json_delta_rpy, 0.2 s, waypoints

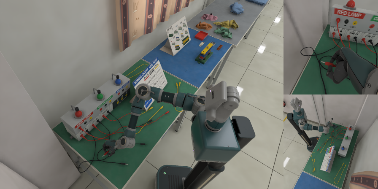R 608 -18 53, 29 37 -88, 74 -68 -4, 1, tips 17 34 107, 18 55 109, 7 45 63, -10 42 56, -22 42 51. Base. Camera 403 467 1249, 0 -65 -76, -100 -5 5

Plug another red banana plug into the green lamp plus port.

{"arm": {"position": {"x": 8.1, "y": -20.0, "z": 49.7}, "rotation": {"roll": 5.5, "pitch": 3.3, "yaw": -14.6}, "grip": 0.00, "thumb": {"thumb_x": 1.0, "thumb_y": 6.5, "thumb_z": -4.0}, "index": {"index_x": 2.0, "index_y": -8.5, "index_z": -5.0}, "middle": {"middle_x": 0.0, "middle_y": -1.0, "middle_z": 1.4}, "ring": {"ring_x": -1.0, "ring_y": 1.0, "ring_z": 0.0}, "little": {"little_x": 0.6, "little_y": -0.8, "little_z": 0.6}}}
